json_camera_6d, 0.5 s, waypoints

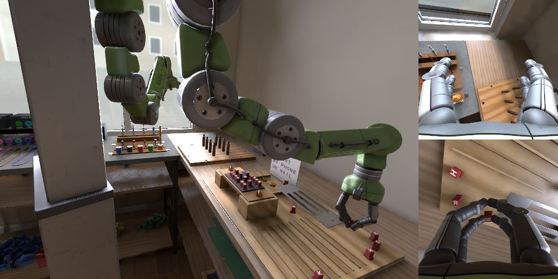R 425 245 580, -5 96 28, -70 -23 67, 0, tips 18 -7 146, 18 6 146, -18 12 147, -18 -12 147. L -214 -278 1199, 7 38 92, 98 -22 2, 126, tips 18 74 147, 18 -74 147, -18 -74 147, -18 74 147. Base. Camera 425, 5 -96 -27
{"right": {"position": [0.425, 0.245, 0.580], "rotation": [-0.709, 0.165, -0.686, -0.703, -0.234, 0.671], "gripper": 0.000, "thumb": [0.018, -0.007, 0.146], "index": [0.018, 0.006, 0.146], "middle": [-0.018, 0.012, 0.147], "ring": [-0.018, -0.012, 0.147]}, "left": {"position": [-0.214, -0.278, 1.199], "rotation": [-0.208, -0.897, 0.389, 0.976, -0.218, 0.019], "gripper": 0.126, "thumb": [0.018, 0.074, 0.147], "index": [0.018, -0.074, 0.147], "middle": [-0.018, -0.074, 0.147], "ring": [-0.018, 0.074, 0.147]}, "base": [0.000, 0.000, 0.000]}

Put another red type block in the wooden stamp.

{"right": {"position": [0.371, 0.144, 0.618], "rotation": [-0.488, 0.215, -0.846, -0.871, -0.178, 0.458], "gripper": 0.000, "thumb": [0.018, -0.006, 0.145], "index": [0.018, 0.003, 0.144], "middle": [-0.018, 0.005, 0.145], "ring": [-0.018, -0.005, 0.145]}, "left": {"position": [-0.215, -0.278, 1.199], "rotation": [-0.208, -0.898, 0.388, 0.976, -0.218, 0.019], "gripper": 0.126, "thumb": [0.018, 0.074, 0.147], "index": [0.018, -0.074, 0.147], "middle": [-0.018, -0.074, 0.147], "ring": [-0.018, 0.074, 0.147]}, "base": [0.000, 0.000, 0.000]}
